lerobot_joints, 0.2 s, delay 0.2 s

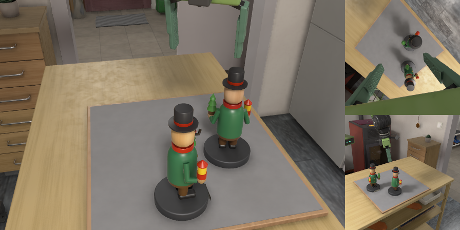R joints 12 39 95 14 39 -62, 910 -145 1100, 16 12 -98, 63 -77 0, 104. Torso joints 736. Camera 576 -571 1319, 44 70 -56, 85 -53 0
{"j1.pos": 12.2, "j2.pos": 38.8, "j3.pos": 95.4, "j4.pos": 14.1, "j5.pos": 39.4, "j6.pos": -61.9, "grip.pos": 100, "t1.pos": 735.9}

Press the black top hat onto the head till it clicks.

{"j1.pos": 12.3, "j2.pos": 38.7, "j3.pos": 95.9, "j4.pos": 14.5, "j5.pos": 39.1, "j6.pos": -62.3, "grip.pos": 100, "t1.pos": 735.9}
